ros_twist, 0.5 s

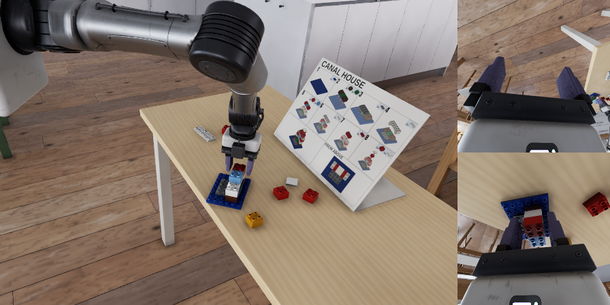R 114 -613 64, 0 0 -100, -20 -98 0, 46. L 521 177 300, 7 -6 -100, 7 -100 7, 94. Base. Camera -675 -606 640, 83 3 -56, 6 -100 5

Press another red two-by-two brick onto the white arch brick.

right_twist: {linear: {x: -0.021, y: -0.049, z: 0.075}, angular: {x: -0.19, y: 0.00, z: 0.30}}
right_gripper: {position: 0.046}
left_twist: {linear: {x: 0.000, y: 0.000, z: 0.000}, angular: {x: 0.00, y: 0.00, z: 0.00}}
left_gripper: {position: 0.094}
cmd_vel: {linear: {x: 0.000, y: 0.000}, angular: {z: 0.000}}
